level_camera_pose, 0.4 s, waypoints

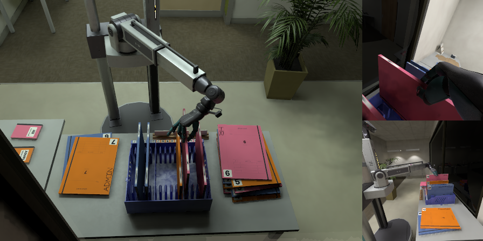R 61 1019 764, -6 91 -40, -96 -17 -24, 3, tips 20 46 119, 23 67 123, 3 62 123, -16 128 106, -31 99 99. Base. Camera 1359, 2 76 65, 100 -3 0
R515755441494591460404483476003t500500500i500500500m500500500r500500500l500500500 B500500500

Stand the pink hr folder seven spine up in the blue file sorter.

R515768440494591460404483476000t504532476i498486497m501486494
